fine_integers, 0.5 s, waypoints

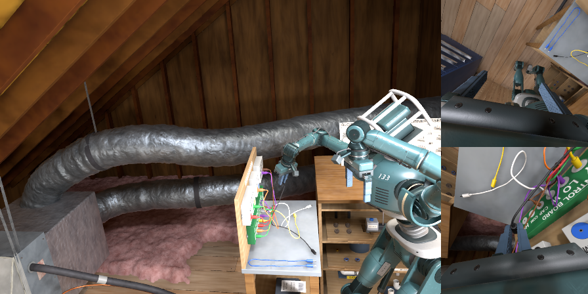R 412 -393 216, 17 -35 -92, 91 42 0, 13. L 331 250 448, 0 0 -100, 0 -100 0, 110. Base. Camera 886 1316 1038, -10 -94 -32, -98 14 -11
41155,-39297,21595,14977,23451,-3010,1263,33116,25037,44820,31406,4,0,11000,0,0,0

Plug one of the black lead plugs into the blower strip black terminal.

42487,-43456,23049,10060,24644,-2449,0,33105,25032,44824,31410,5,4,11000,-14,9,-4
